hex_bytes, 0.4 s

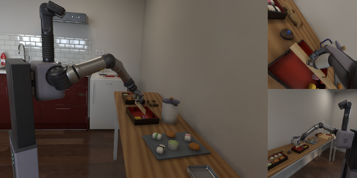R 64 454 1373, 0 100 1, 96 0 28, 0, tips 13 33 105, 19 45 106, 6 45 105, -8 36 47. Base. Camera 557, 2 25 97, 100 -7 0

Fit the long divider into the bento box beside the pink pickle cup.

7AF80689277B868826FFF800800800800800800800800800800800800800800800
